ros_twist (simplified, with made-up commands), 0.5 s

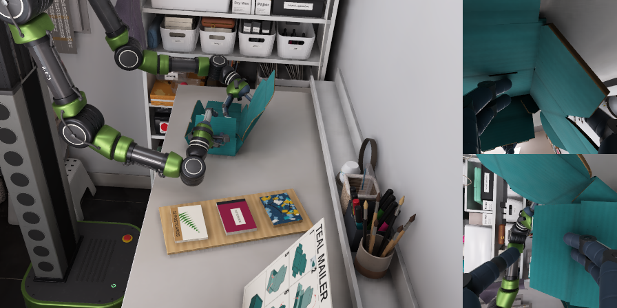R 560 -60 117, 30 93 -20, 14 -25 -96, 59, tips 0 -34 140, 12 38 147, -12 47 146. L 643 133 35, 15 -81 -56, 97 0 25, 73, tips 0 46 145, 12 -43 146, -12 -45 147. Base. Camera 609 -1318 923, 0 81 -59, 100 3 5

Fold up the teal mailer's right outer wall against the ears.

right_twist: {linear: {x: -0.001, y: -0.025, z: -0.036}, angular: {x: -0.07, y: 0.02, z: -0.03}}
right_gripper: {position: 0.057}
right_thumb: {thumb_x: 0.000, thumb_y: 0.002, thumb_z: -0.003}
right_index: {index_x: 0.000, index_y: -0.001, index_z: -0.002}
right_middle: {middle_x: 0.000, middle_y: -0.002, middle_z: 0.001}
left_twist: {linear: {x: 0.000, y: 0.001, z: 0.000}, angular: {x: 0.00, y: 0.00, z: 0.00}}
left_gripper: {position: 0.092}
left_thumb: {thumb_x: 0.000, thumb_y: 0.000, thumb_z: 0.000}
left_index: {index_x: 0.000, index_y: 0.000, index_z: 0.000}
left_middle: {middle_x: 0.000, middle_y: 0.000, middle_z: 0.000}
cmd_vel: {linear: {x: 0.000, y: 0.000}, angular: {z: 0.000}}
